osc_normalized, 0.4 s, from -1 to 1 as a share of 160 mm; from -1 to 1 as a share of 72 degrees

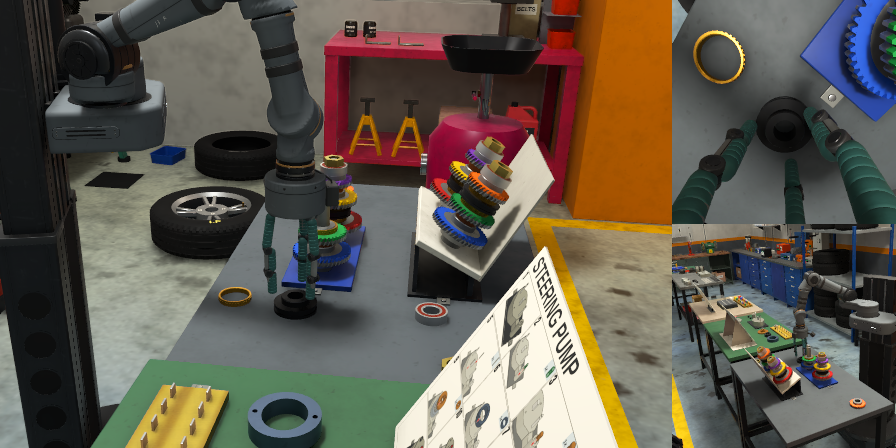R 373 -308 11, 0 0 -100, 45 89 0, 63. Base. Camera 216 -1430 583, 18 91 -38, 98 -19 2

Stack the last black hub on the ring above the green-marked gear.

[-0.001, -0.002, -0.106, 0.000, 0.000, 0.000, 0.38, 0.000, 0.000, 0.000]
